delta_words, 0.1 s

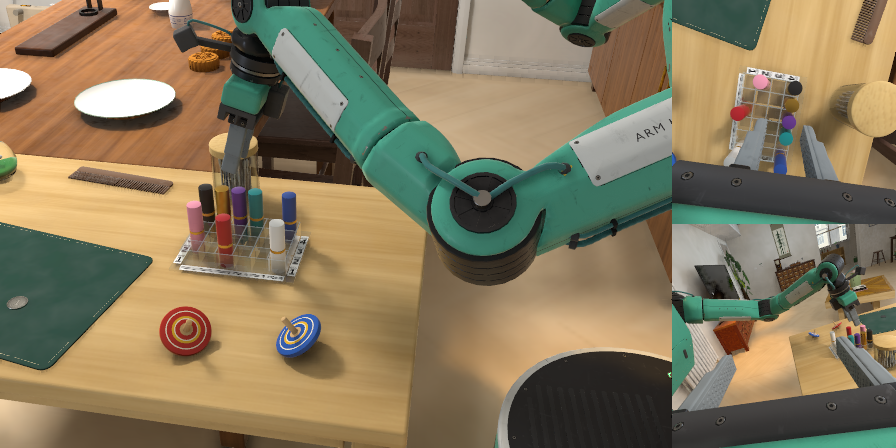R 175 243 1165, -22 7 -97, -97 13 22, 110. L -128 427 822, -26 96 3, 16 1 99, 37. Camera 564, 1 55 84, 100 -1 0

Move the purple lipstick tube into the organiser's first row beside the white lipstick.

R right 0 tipaway 0 L left 4 down 14 away 9 tipnear 1 tipright 2
